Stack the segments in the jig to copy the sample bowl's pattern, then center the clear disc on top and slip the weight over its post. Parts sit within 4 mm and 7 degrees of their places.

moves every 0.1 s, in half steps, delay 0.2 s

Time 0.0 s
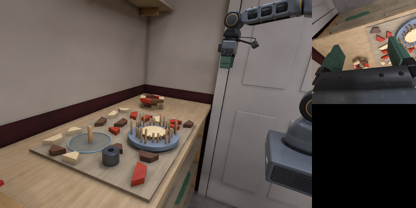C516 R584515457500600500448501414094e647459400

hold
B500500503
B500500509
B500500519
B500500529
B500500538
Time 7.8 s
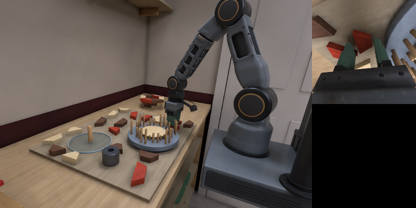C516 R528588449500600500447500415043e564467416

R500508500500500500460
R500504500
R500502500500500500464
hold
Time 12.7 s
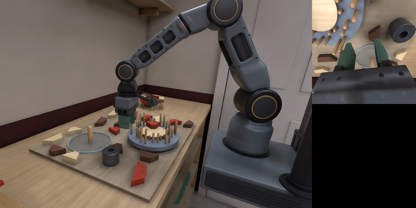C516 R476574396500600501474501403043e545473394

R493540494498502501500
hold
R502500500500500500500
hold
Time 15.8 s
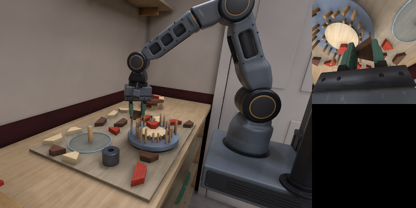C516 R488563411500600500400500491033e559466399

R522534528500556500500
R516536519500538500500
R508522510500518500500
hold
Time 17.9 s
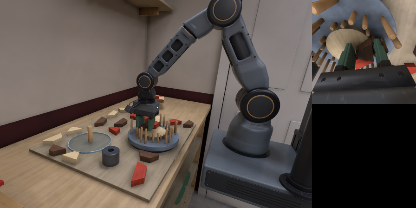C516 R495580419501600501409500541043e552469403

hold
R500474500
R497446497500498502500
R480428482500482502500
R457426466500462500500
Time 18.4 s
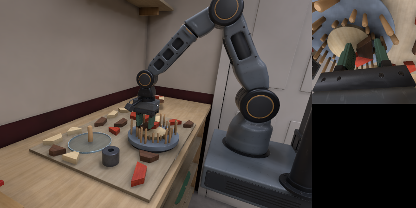C516 R494574419500600501408500540043e556467402

R434450450500446498500
R421480438500434500500
R416502433498428500500
R416514433498426500500
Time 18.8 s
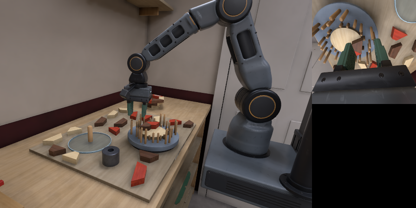C516 R482563409500600501400500503043e554468398

R414524433500426500500
R414530433500426502500
R414536433500428502500
R415542435500430500500
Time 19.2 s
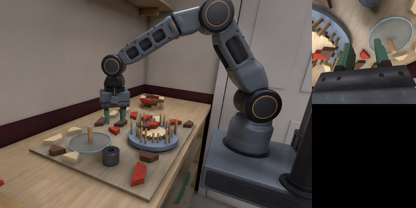C516 R463568393500600501414501449043e539477393

R417548437498430500500
R422550441498434501500
R442548454500450502500
R462540470500468502500
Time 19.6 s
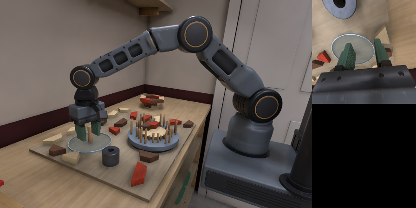C516 R446578379501600500451501413043e524494387

R481524487500484502500
hold
hold
hold
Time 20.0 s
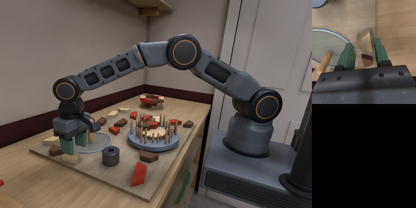C516 R441583375500600500465500406043e520502385

hold
R501516502
R501532502
R502536500
R502528500500500500460
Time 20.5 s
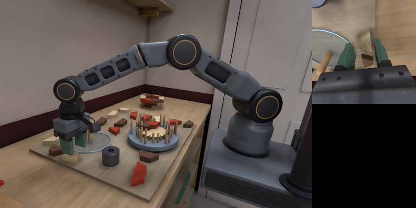C516 R441585375500600500465500406043e519503385

R500516500500500500460
R498508500500500500460
hold
hold
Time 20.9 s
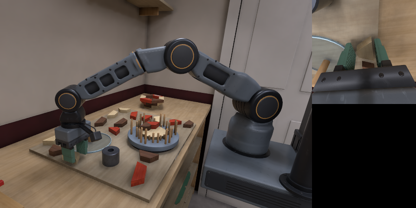C516 R441591375500600500465500406043e518505385

R502500500500500500466
hold
hold
hold
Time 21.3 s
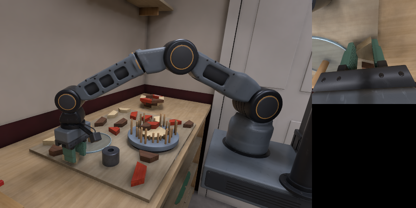C516 R441591375500600500465500406033e518505385

R509472506500502500500
R523444514500506500500
R548426529500514500500
R574426542500522500500
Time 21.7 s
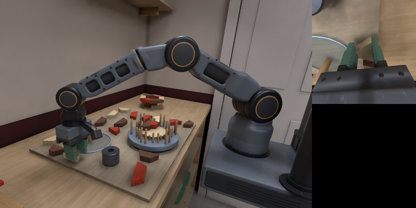C516 R443585377500600500463500407033e521499385

R590430552500526500500
R597438558500528498500
R599448558500528498500
R601456559500530498500
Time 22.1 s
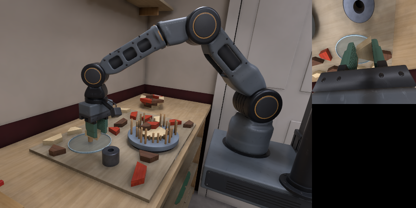C516 R461570388499600500446500416033e537479391

R604466562500530498500
R608478563500530498500
R604502562500532498500
R597526556500530498500
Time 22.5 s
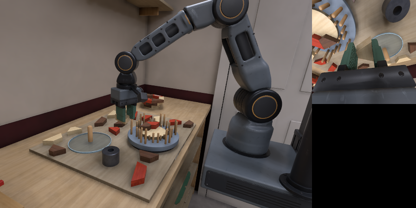C516 R483562401499600500429500429033e556466395

R566546540500520498500
R534552521500510500500
R511534507
R504512501
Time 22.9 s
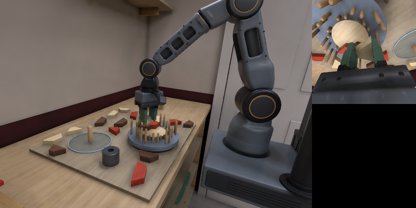C516 R498570410500600500419500441033e562464398

R500500500
hold
hold
hold
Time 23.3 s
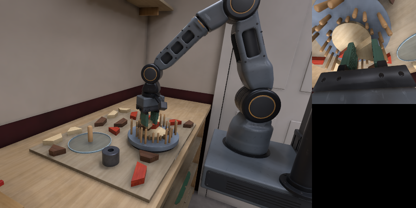C516 R498572410500600500419500442033e561464398

R500510502
R498520501502500500500
R498522501
R500520500
